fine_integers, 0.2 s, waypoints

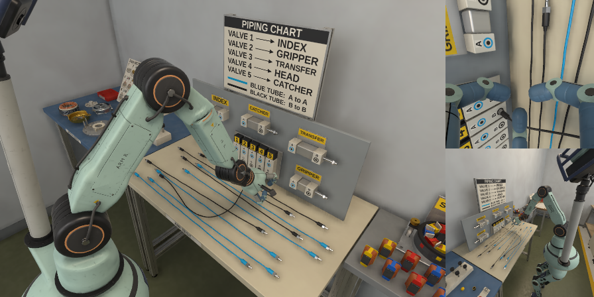R 561 -129 105, 72 -6 -69, -57 51 -64, 24, tips 0 -20 133, 17 10 133, -18 10 132. Base. Camera -125 -561 799, 61 58 -55, 69 -72 0
56076,-12857,10498,-11613,21118,-5648,2447,0,-2036,13289,1721,1001,13266,-1772,1019,13232,0,0,0

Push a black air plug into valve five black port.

56888,-19944,10114,-10029,24238,-5707,2463,0,-2031,13289,1728,1012,13200,-1729,1001,13250,-17,8,-1
